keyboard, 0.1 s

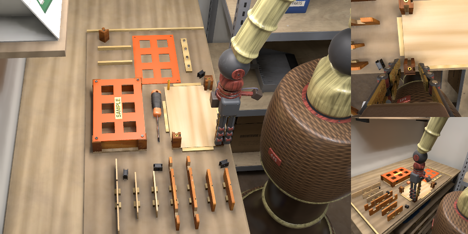R 199 1137 935, 0 100 0, -10 0 99, 42. Base. Camera 1208, 4 75 66, 100 -5 0

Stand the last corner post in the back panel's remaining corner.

> d1 r10
